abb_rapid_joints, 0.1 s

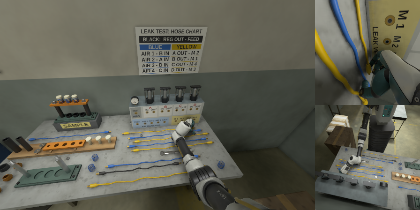R joints 31 17 51 -41 -50 12, 560 -530 845, -16 -72 -67, 97 -23 2, 25, tips 16 19 106, 16 74 107, 6 44 74, -10 40 66, -21 39 60. Torso joints 378. Base. Head -22 33. Camera 81 -36 1499, 77 -31 -56, -38 -93 1
MoveAbsJ [30.9,16.5,50.5,-40.8,-49.6,11.8], vmax, fine, tool0;
g_MoveTo 25.4;
Set_thumb [16.4,18.6,106.1];
Set_index [16.3,74.2,107.4];
Set_middle [6.0,43.8,74.4];
Set_ring [-9.6,40.0,66.4];
Set_little [-21.4,39.3,59.8];
Set_torso [377.9];
Set_base [0.0,0.0,0.0];
Set_head [-22.0,33.1];

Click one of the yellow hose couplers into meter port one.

MoveAbsJ [32.4,16.2,47.6,-41.7,-49.5,12.5], vmax, fine, tool0;
g_MoveTo 28.0;
Set_thumb [15.7,18.6,106.1];
Set_index [16.3,79.2,107.4];
Set_middle [6.0,43.8,74.5];
Set_ring [-9.7,40.1,66.6];
Set_little [-21.1,39.3,60.1];
Set_base [0.0,-0.2,0.0];
